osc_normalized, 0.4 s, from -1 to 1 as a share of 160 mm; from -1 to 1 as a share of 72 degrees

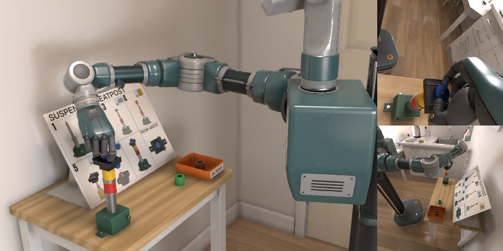R 557 -66 959, 0 -1 -100, -65 76 -1, 9, tips 17 30 105, 18 65 106, 6 44 63, -10 41 57, -22 41 52. Base. Camera 136 979 1469, 18 -92 -36, -98 -18 -3

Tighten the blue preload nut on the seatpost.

[0.004, -0.010, 0.001, 0.001, -0.005, -0.443, 1.00, 0.000, 0.000, 0.000, 0.000, 0.000, 0.000, 0.000, 0.000, 0.000, 0.000, 0.000, 0.000, 0.000, 0.000, 0.000, 0.000, 0.000, 0.000]
